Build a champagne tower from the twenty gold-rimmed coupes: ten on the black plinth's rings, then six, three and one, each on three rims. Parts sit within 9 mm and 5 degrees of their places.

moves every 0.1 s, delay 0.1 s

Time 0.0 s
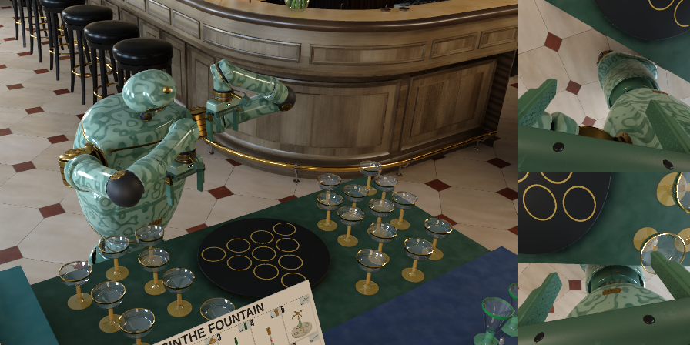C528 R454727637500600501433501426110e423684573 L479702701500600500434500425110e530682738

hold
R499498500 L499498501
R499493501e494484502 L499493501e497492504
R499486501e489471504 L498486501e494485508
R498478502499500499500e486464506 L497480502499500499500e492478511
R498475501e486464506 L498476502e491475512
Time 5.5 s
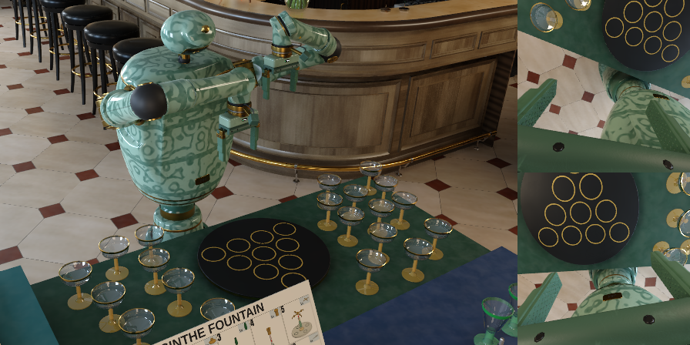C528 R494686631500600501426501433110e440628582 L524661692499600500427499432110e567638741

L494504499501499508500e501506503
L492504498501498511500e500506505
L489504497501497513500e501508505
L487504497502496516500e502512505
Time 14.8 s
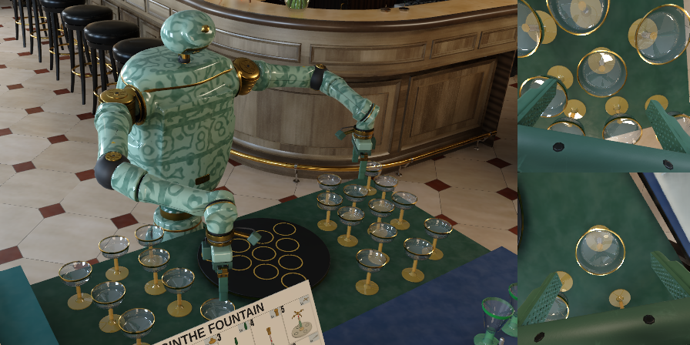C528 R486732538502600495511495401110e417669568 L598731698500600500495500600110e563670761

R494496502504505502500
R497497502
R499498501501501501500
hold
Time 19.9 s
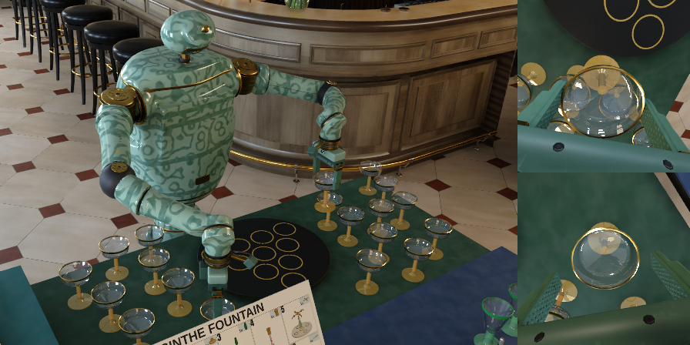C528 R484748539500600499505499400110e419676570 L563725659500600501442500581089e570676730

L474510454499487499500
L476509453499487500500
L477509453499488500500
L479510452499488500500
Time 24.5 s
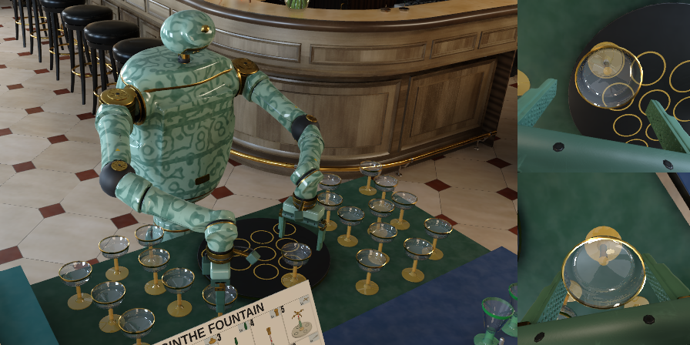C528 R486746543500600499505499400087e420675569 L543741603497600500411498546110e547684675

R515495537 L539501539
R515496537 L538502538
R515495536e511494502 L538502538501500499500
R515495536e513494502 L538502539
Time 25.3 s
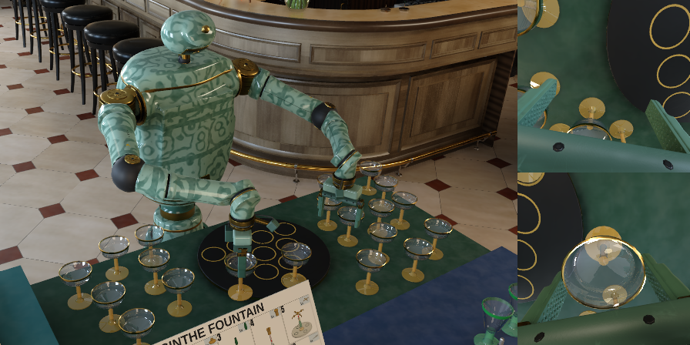C528 R499742573500600499505499400087e428671571 L575742634498600499411499546110e565685705

R515496536 L538502538
R514496536 L538502538501500499500
R514495536 L537501539
R515495535 L537501538
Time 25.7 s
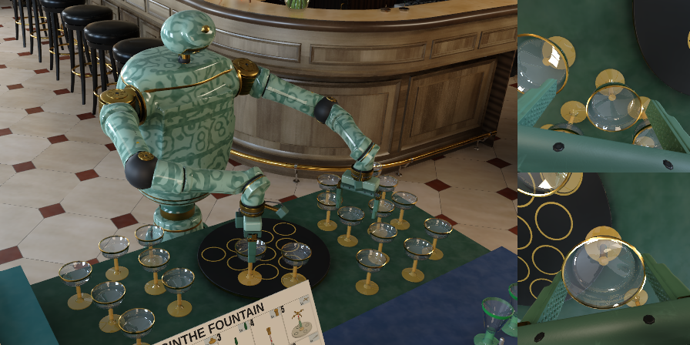C528 R506740588500600499505499400087e436671574 L592743650499600500411499546110e567684717

R515495536 L538502538
R515497536 L538502538
R514500534 L536504536
R511507527 L528510528
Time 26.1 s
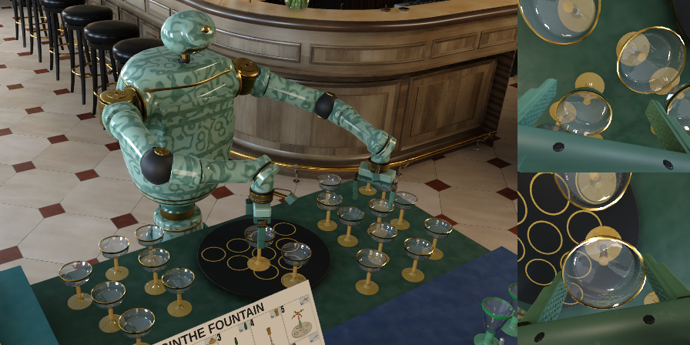C528 R512739602500600499505499400087e445670578 L608744665499600500411499546110e568683725

R507513518 L518516519
R503510509 L508512509
R500503503501500499500
R499499501 L499500500
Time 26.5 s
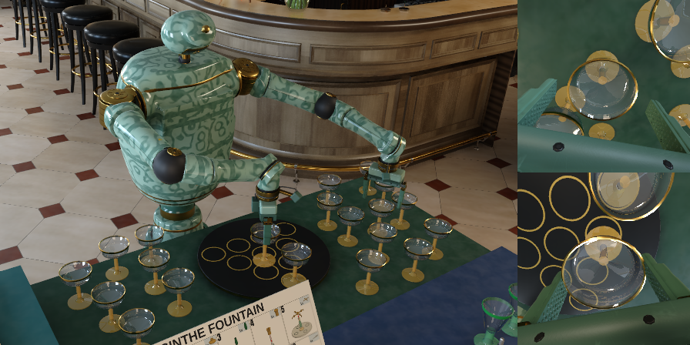C528 R516743611500600499505499400087e451672583 L617749674500600500411500546110e568684726

hold
R500501499
R503509498499500501500 L499505500
R506517497 L499510500
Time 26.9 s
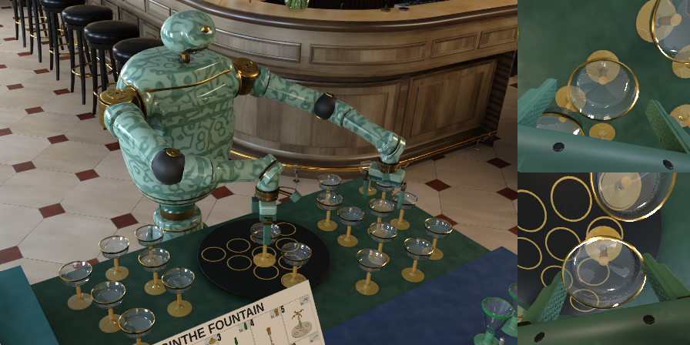C528 R516743611501600500505500400087e450673582 L617749674500600500411500546110e568684726

R505520498 L499514500
R502518498 L500513501
R500513500500500500500 L499510501
R499507501 L499507500
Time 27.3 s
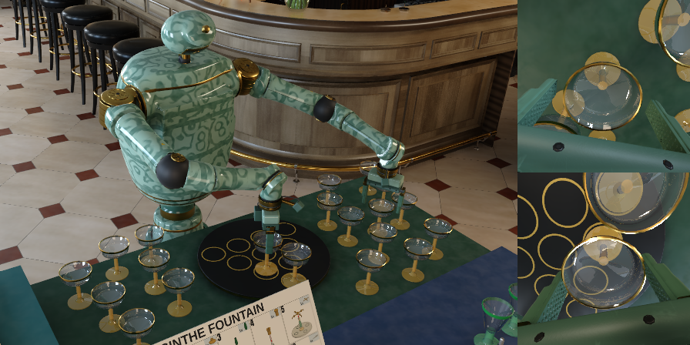C528 R518751610499600499505499400087e452677585 L617754674500600500411500546110e567687725

hold
R500500500 L500501500
hold
R500500500500500500523 L499500501500500500474
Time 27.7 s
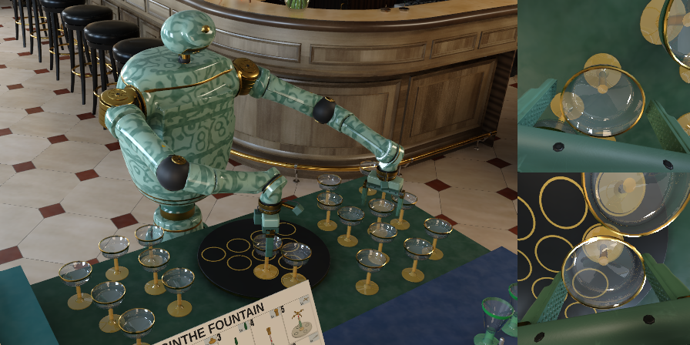C528 R518753610499600499505499400087e452679586 L617756674500600500411500545110e566687724

hold
hold
L500499500
hold
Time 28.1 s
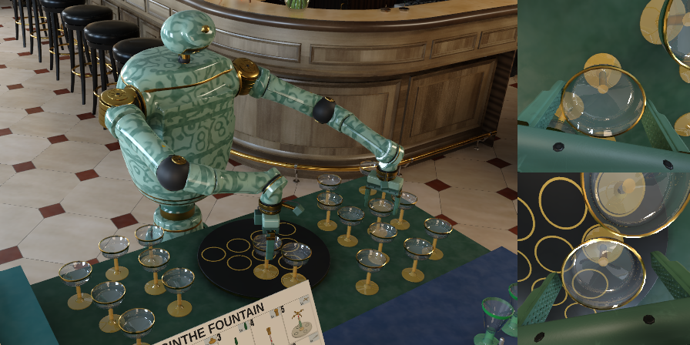C528 R518753610499600499505500400110e453679586 L617756674500600500411500545089e566687724

R499499500
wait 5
L499499500
hold
hold
hold
R500492500 L499491500
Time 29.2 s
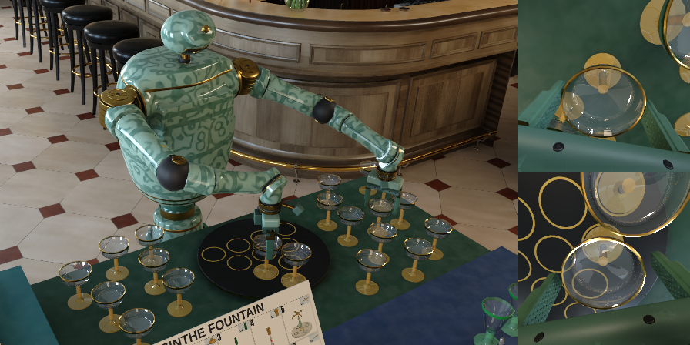C528 R518753610499600499505499400110e452679586 L617756674500600500411500546089e566687724

R499483500 L499482500
R494474495500502500500 L500470500
R487471489500505500500 L500460500
R477478478500508500500 L499452499e507477508
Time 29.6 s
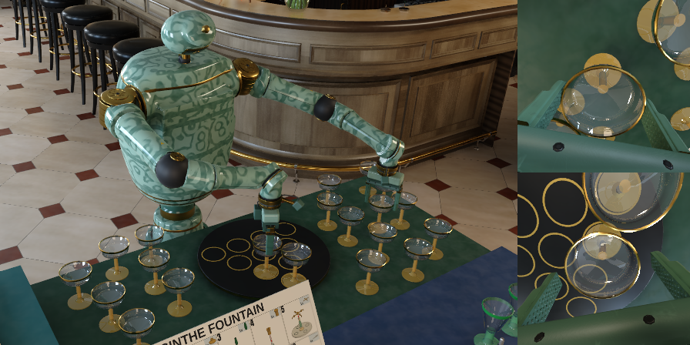C528 R517747609499600499504499400110e451675584 L617750674500600500411500545089e567685726

R468490469500509500500 L496448497
R463498463500511500500 L488449492
R462500463500513500500 L480453487500500500500
R462501463500514501500 L471462481
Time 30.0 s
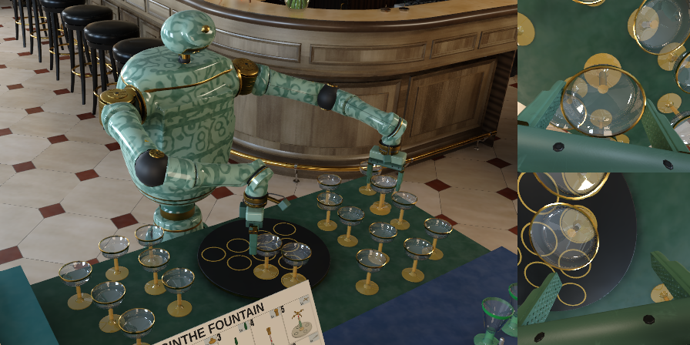C528 R505741597500600499491499400110e438670575 L614730672500600500411500546089e570676730

R462502464500514501500 L464472476500500500500
R462502463500514500500 L458484472
R463502463500515500500 L455493471
R463501464500515500500 L454500471
